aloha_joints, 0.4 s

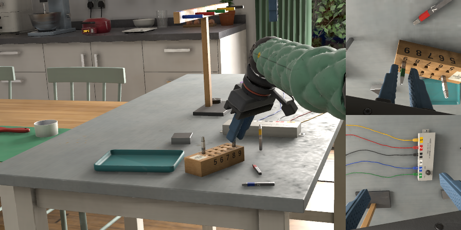R joints 115 63 -102 103 -77 98 -141, 740 -431 306, 0 0 -100, 0 100 0, 110. L joints 82 26 -89 101 62 -66 44, 822 -95 66, 40 -29 -87, 60 80 0, 18. Torso joints 588. Camera 701 1138 407, 20 -95 -23, -98 -19 -6
[1.436, 0.448, -1.561, 1.767, 1.080, -1.150, 0.762, 0.16, 2.009, 1.107, -1.782, 1.793, -1.348, 1.702, -2.461, 1.00, 0.588]

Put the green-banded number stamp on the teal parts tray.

[1.434, 0.437, -1.573, 1.748, 1.077, -1.136, 0.760, 0.12, 2.010, 1.108, -1.782, 1.794, -1.347, 1.702, -2.460, 1.00, 0.588]
